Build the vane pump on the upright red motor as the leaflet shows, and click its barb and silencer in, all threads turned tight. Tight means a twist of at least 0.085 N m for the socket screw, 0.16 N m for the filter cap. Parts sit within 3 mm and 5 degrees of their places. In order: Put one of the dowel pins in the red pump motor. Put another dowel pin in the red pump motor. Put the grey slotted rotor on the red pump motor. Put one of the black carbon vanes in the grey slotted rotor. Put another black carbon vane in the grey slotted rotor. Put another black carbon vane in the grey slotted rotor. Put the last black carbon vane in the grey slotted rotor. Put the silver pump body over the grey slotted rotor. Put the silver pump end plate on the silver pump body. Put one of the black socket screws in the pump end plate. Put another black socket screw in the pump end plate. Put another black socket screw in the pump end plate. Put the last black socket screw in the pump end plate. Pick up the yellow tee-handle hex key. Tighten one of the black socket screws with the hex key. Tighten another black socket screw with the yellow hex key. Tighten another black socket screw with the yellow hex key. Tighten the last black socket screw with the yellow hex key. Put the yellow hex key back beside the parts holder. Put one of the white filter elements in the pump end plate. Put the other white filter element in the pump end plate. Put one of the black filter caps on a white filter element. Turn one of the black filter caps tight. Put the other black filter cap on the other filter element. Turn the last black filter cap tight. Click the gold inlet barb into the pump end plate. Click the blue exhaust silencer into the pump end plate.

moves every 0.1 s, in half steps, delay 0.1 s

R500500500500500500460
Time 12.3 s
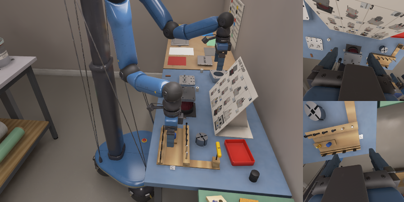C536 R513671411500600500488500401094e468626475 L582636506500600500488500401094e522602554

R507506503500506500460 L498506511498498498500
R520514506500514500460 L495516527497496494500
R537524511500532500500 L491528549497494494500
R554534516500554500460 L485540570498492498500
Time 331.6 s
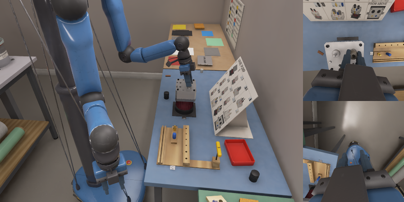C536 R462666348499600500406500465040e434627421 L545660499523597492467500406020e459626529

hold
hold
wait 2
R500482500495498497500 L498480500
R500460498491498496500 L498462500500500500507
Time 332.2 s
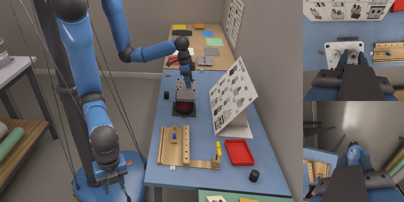C536 R462666348499600500406500465040e434627421 L545660499523597492467500406033e459626529

R501438496485500495500 L501460506
R503422493476502490500 L505468517500498502500
R503410493469500488500 L514478542500492502500
R502404491467500488500 L521486567501486504500
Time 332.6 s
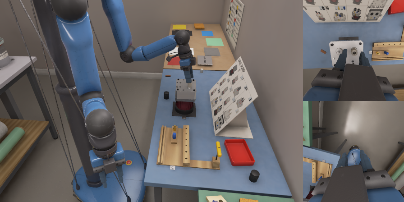C536 R462653347505599488407500464040e433627423 L545652500523597492467500406040e462625529

R503408493469500490500 L527488586501480506500
R503418495474500491500 L531490598503474507500
R503440495482500493500 L532492602504470509500
R501462496491500496500 L531492600502468510500
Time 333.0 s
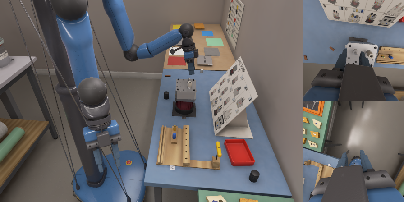C536 R463633346513593465407499464040e432627425 L551650518520598496482500402040e467624531

R500482498 L529492600502468510500
L529492600502468510500
R500500500 L529490596500472508500
L525490587499478506500
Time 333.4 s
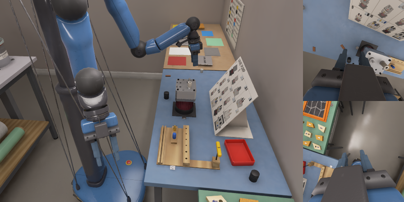C536 R463628345515591461407500464040e433627424 L558648541512599501506500400040e478621536

L519490566501486504500
L512492542500492502500
L506496519
L501498504
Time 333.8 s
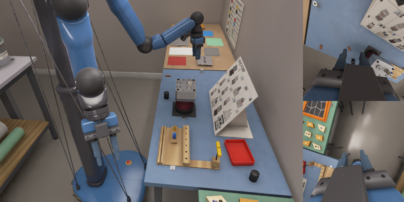C536 R463628346515591461407500464040e433627424 L562646556508600501518500402040e485618542

hold
hold
hold
R500506502e500506500 L500506502e502506500
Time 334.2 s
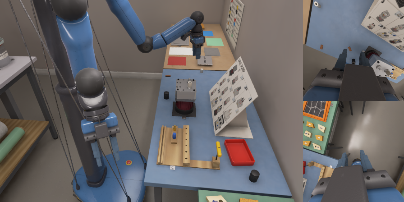C536 R463628345515591461407500464040e433627424 L563646557508600501519500402040e485618542

R500518500e500518500 L500518500e502518500
R500530500e500532500 L500530500e502532500
R500540500e498540502 L500542500e500540500
R500550500e498542509 L500550500e498542498
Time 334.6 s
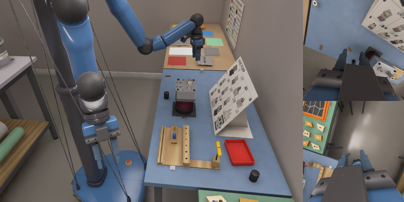C536 R463632345515591461407500464040e433631424 L563650557508600501519500402040e485621542

R500550500e498540509 L500548500e498542498
R498542500e498540502 L500542500e500540500
R500536500e500540500 L500538500e502540500
R500538500e500540500 L500538500e502540500
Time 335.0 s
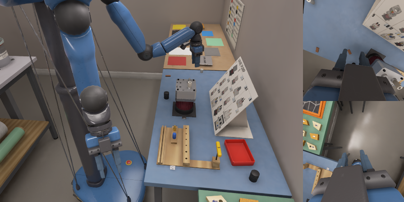C536 R463643345515591461407500464040e432640426 L563661557508600501519500402040e484631542

R500538500e500540500 L500538500e500540500
R500538500e500540500 L500538500e500540500
R500538498e500540498 L500538500e500540500
R500538500e500540500 L498540500e500540500
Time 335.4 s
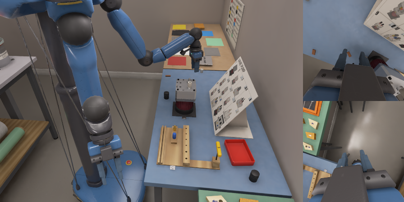C536 R463651345515591461407500464040e432649425 L563670557508600501519500402040e484640542

R500538500e500540500 L498538500e500540500
R500538500e500540500 L500536500e502540500
R498538500e500540500 L500536500e502538500
R500532500e501540496 L500532500e504538499
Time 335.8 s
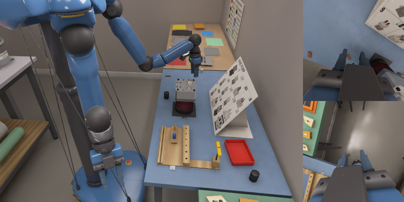C536 R463660345515591461407500464040e432658425 L563678557508600501519500402040e484649542

R500520500e504534489 L500522500e506532501
R500508500e503518493
hold
hold
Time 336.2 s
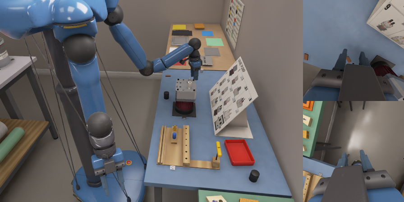C536 R463665345515591461407500464040e433665424 L563683557508600501519500402040e485655542

hold
hold
L505506517502498500500
L513512538501496496500
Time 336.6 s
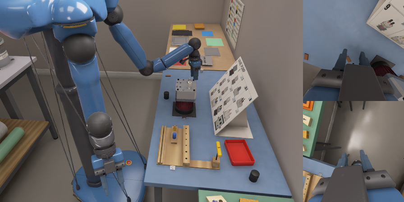C536 R463665345515591461407500464040e433665424 L563683557508600501519500402040e485655542

L524516563502492491500
L530520582504488487500
L532520592503484483500
L533518598504482481500
